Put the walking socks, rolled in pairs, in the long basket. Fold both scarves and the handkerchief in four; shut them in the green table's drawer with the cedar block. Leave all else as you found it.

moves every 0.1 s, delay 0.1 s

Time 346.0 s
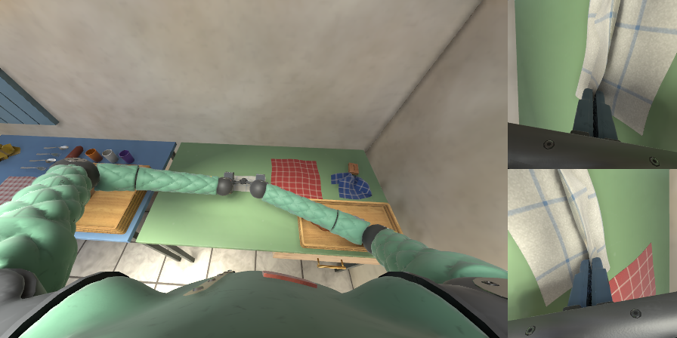C552 R510712390507573567508432573002e616662291 L468712393507573568492568427002e359610325 E500552

R500501495502500500500 L500502494
R501502495502500500500 L500503495502500500500
R501502496502500500500 L500502496
R501502497 L501502497501500500500
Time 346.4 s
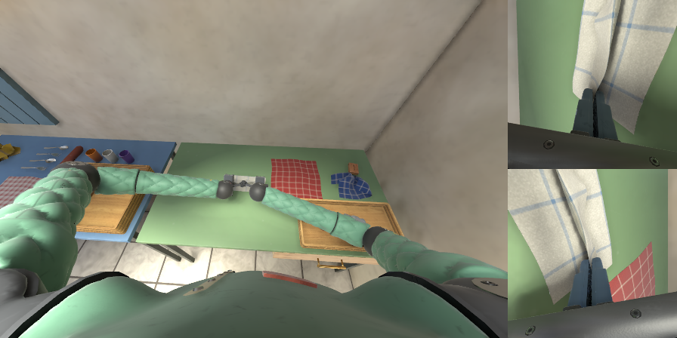C552 R510713388508572569507431572002e616662290 L468713392507571570493570429002e359612324 E500552

R501501498501500500510 L501500498501500500510
R501499500 L501498500
R501496502500500500514 L501496502500500500514
R501494503 L501494503
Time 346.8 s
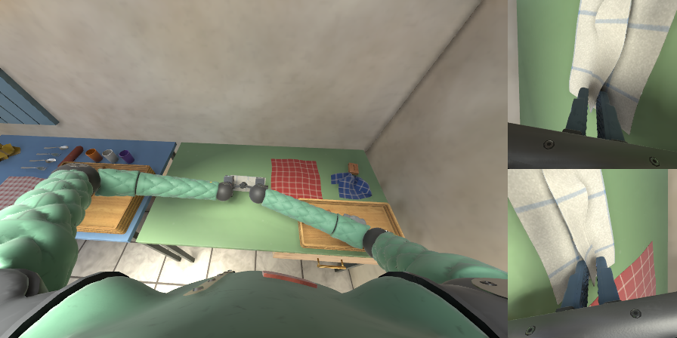C552 R510714388508571570507429570021e616662289 L468714391507571570493571430021e359612324 E500552

R501494503500500500512 L501494503500500500512
R501494504 L501493504
R501495504500500500506 L501495504500500500506
R501494503 L501495503
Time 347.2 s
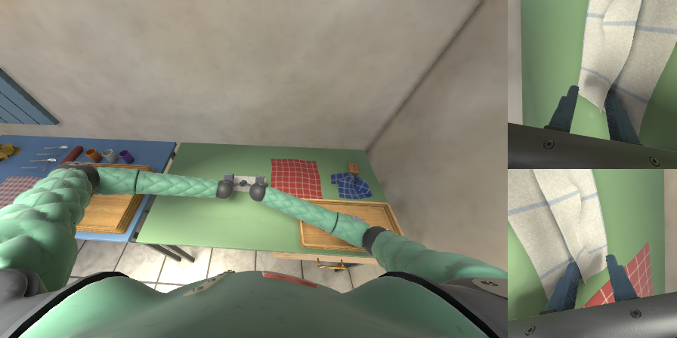C552 R510712390508571570507430571042e616662291 L468712393507571570493571430042e359611325 E500552

R501495502 L501496502
L501497500
hold
hold
